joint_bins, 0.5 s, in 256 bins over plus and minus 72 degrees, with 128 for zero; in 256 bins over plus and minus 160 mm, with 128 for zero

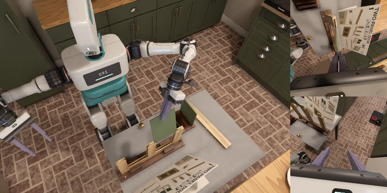R joints 142 99 -100 121 -74 96 4, 371 -395 352, 49 24 -84, 42 -91 -2, 74. L joints 109 51 -79 96 110 -83 -42, 510 161 373, 28 -43 -86, 96 3 29, 5. Torso joints 335. Base. Camera 848 -90 1171, -50 24 -83, 46 89 -2

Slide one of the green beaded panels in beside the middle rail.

128 128 128 128 128 128 128 148 127 101 126 74 139 103 113 1 128 128 128 128
